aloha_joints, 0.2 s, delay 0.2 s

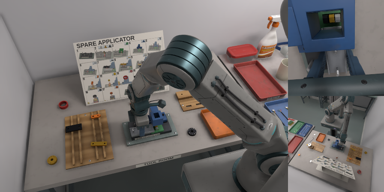R joints -67 42 -31 114 39 33 100, 402 311 850, 1 1 -100, -100 1 -1, 39. Torso joints 539. Base. Camera -194 429 1677, 68 -16 -72, -25 -97 -2
[-1.165, 0.739, -0.538, 1.996, 0.680, 0.582, 1.745, 0.36, 0.539, 0.000, 0.000, 0.000]

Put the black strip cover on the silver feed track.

[-1.178, 0.720, -0.554, 1.999, 0.666, 0.598, 1.756, 0.50, 0.539, 0.000, 0.000, 0.000]
